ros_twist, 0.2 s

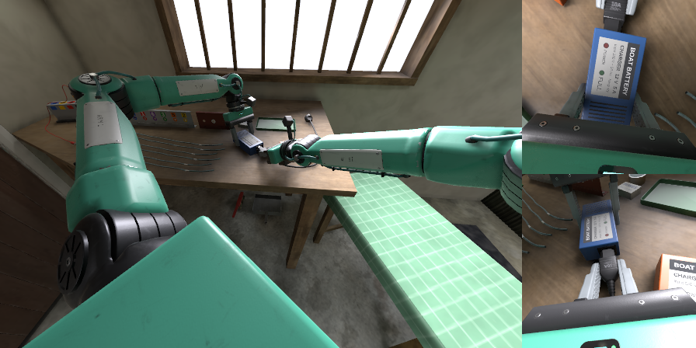R 522 405 28, 14 85 -51, 99 -17 -1, 27. L 531 530 22, -6 -34 -94, -99 17 0, 65. Camera 115 59 420, 54 49 -69, 67 -74 0

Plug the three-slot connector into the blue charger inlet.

right_twist: {linear: {x: 0.007, y: 0.029, z: 0.000}, angular: {x: 0.00, y: -0.03, z: -0.04}}
right_gripper: {position: 0.000}
left_twist: {linear: {x: 0.001, y: -0.006, z: 0.001}, angular: {x: 0.00, y: 0.00, z: 0.00}}
left_gripper: {position: 0.055}
